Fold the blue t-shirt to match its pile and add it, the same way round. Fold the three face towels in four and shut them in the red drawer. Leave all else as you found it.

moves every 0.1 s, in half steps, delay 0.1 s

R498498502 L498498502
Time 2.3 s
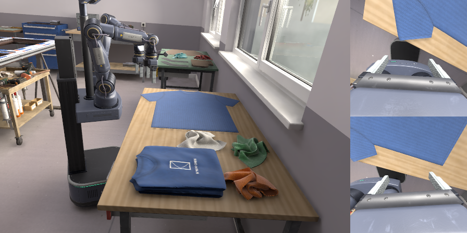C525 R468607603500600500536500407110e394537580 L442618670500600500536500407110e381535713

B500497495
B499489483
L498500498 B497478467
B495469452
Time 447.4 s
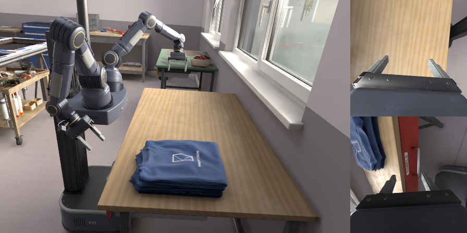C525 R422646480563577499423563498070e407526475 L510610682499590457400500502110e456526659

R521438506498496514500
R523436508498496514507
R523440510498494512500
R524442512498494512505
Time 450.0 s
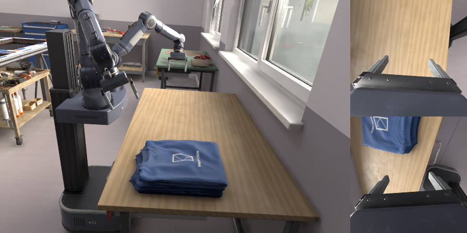C525 R450605495540592499411539476110e392505549 L509610682499590457400500502110e456526659

hold
hold
hold
hold
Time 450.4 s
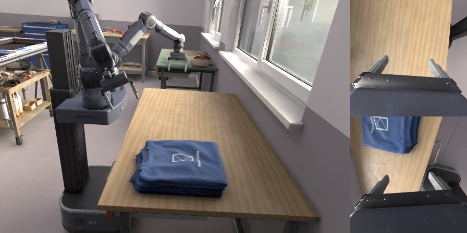C525 R450605495540592499411539476110e392505549 L510610682499590457400500502110e456526659

hold
hold
hold
hold
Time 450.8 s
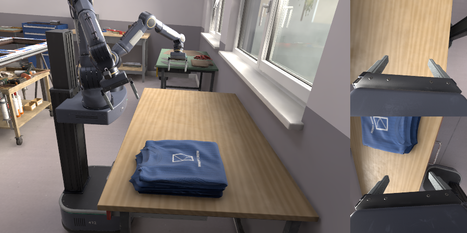C525 R450605495540592499411539476110e392505549 L510610682499590457400500502110e456526659

done
